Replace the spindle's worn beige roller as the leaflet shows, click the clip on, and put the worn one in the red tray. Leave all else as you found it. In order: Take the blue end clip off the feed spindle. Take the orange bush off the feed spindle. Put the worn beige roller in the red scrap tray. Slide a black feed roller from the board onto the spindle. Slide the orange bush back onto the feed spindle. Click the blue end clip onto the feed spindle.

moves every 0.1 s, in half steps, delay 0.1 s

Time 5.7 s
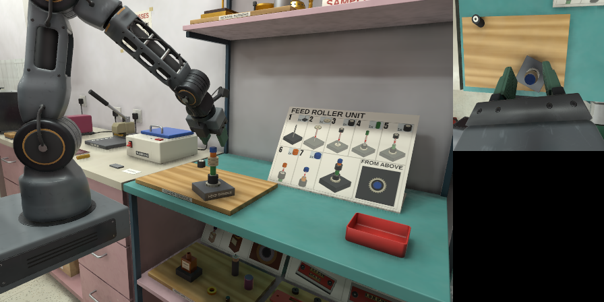C514 R491547465527578557591500458048e413458413

R500518498
hold
R500500500
R500498500500500500467
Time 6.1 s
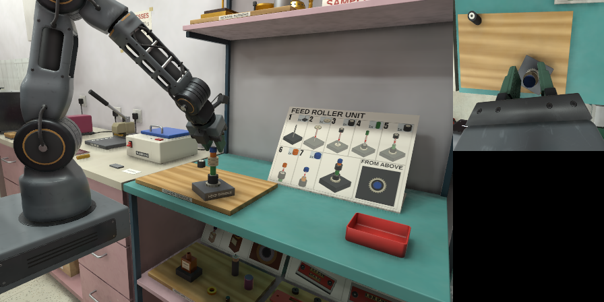C514 R491549465527577558591500458033e415458414

hold
R500500500
hold
hold
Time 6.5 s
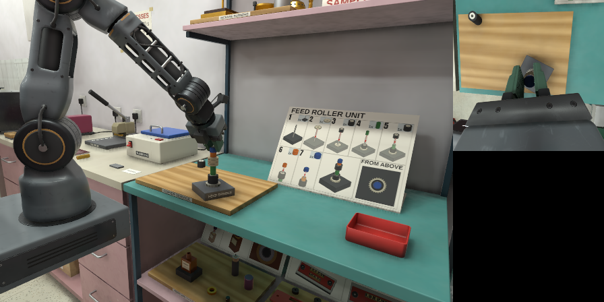C514 R491549465527577558591500458020e415458414

hold
R500490500
R500478498
R496466489
R491468481
R490478477
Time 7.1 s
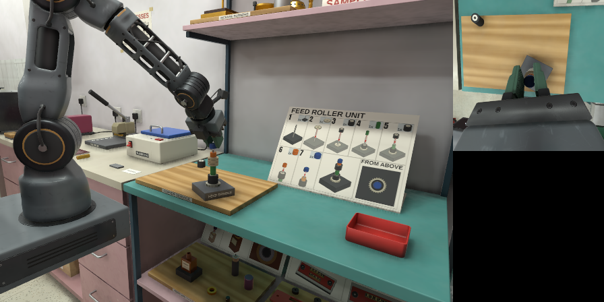C514 R490545464527577558591500458020e412457413

R490492479
R494500489
hold
hold
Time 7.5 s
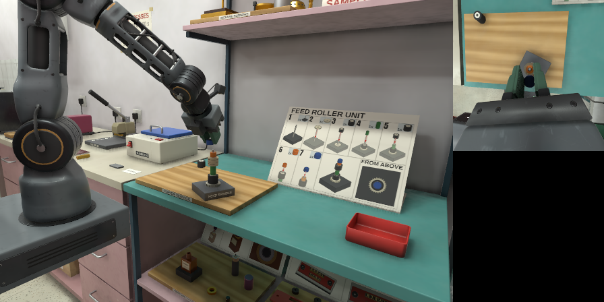C514 R489542460527577558591500458020e408457411

hold
R513500506
R529500515500502500500
R554504529
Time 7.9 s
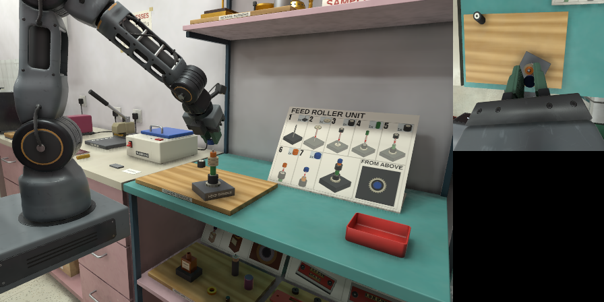C514 R490542461527577558591500458020e408457411

R572508540500502500500
R586516548
R592526551500504498500
R592540549
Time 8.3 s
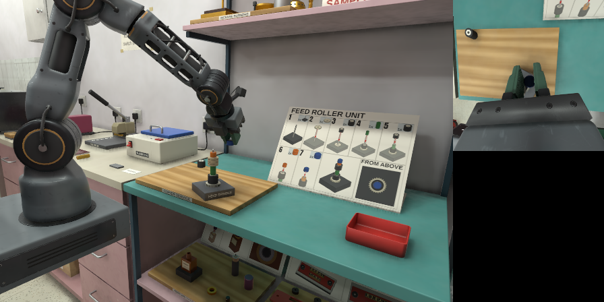C514 R508545471527578556590500456020e428462418

R585554546502504500500
R572570540
R561584534
R543594525
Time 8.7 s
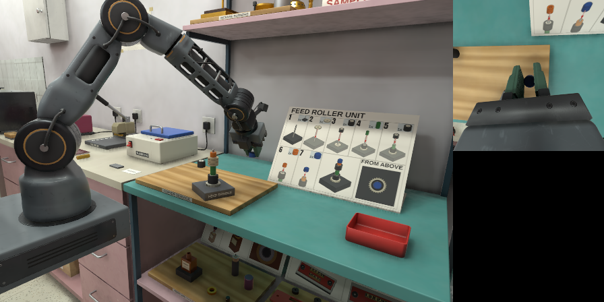C514 R523558479528578556589501455020e442469424

R527598516
R513586506
R504568501
R500542500
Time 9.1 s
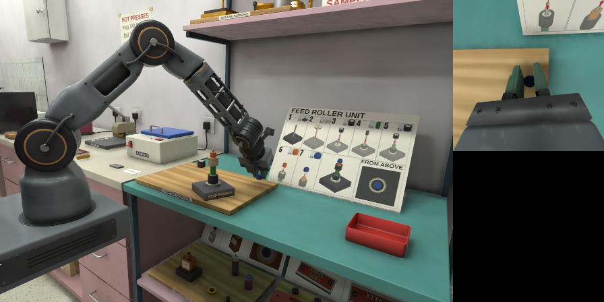C514 R528576482528577557589500455020e455481430

R500524500500500500514
R500510500
hold
hold
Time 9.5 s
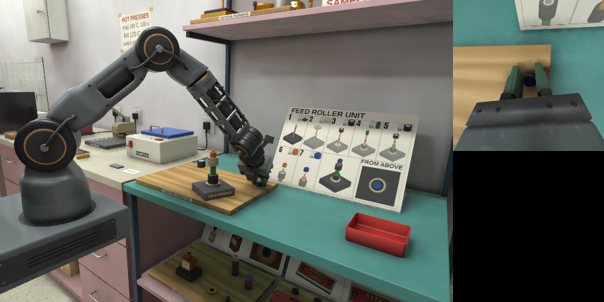C514 R528581482529577557589500455033e457484431

hold
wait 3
R500488500
R500472500
R498444498
